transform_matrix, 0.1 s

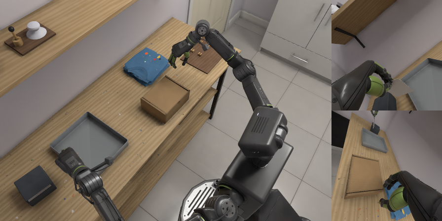R 585 -277 996, 0 0 -100, 59 81 0, 32, tips 15 23 125, 23 70 125, 7 71 125, -10 41 66, -22 39 60. L 625 418 1003, 55 -7 -83, -83 11 -55, 0, tips 16 -40 123, 26 -49 124, 9 -51 125, -10 -43 56, -22 -41 52. Base. Camera 57 583 2015, 33 -47 -82, -80 -60 3
right matrix: -0.806 0.592 0.004 0.585 0.592 0.806 0.002 -0.277 -0.002 0.004 -1.000 0.996; gripper: 0.032; thumb: 0.015 0.023 0.125; index: 0.023 0.070 0.125; middle: 0.007 0.071 0.125; ring: -0.010 0.041 0.066; little: -0.022 0.039 0.060
left matrix: -0.133 -0.827 0.547 0.625 -0.991 0.112 -0.071 0.418 -0.003 -0.551 -0.834 1.003; gripper: 0.000; thumb: 0.016 -0.040 0.123; index: 0.026 -0.049 0.124; middle: 0.009 -0.051 0.125; ring: -0.010 -0.043 0.056; little: -0.022 -0.041 0.052
base: 0.000 0.000 0.000

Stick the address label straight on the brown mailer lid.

right matrix: -0.806 0.592 0.004 0.585 0.592 0.806 0.002 -0.277 -0.002 0.004 -1.000 0.995; thumb: 0.015 0.023 0.124; index: 0.023 0.070 0.126; ring: -0.010 0.041 0.065; little: -0.021 0.039 0.060
left matrix: -0.124 -0.828 0.547 0.620 -0.992 0.105 -0.066 0.365 -0.002 -0.551 -0.835 1.003; thumb: 0.017 -0.062 0.114; index: 0.021 -0.038 0.119; middle: 0.005 -0.039 0.118; ring: -0.010 -0.042 0.057; little: -0.021 -0.042 0.051
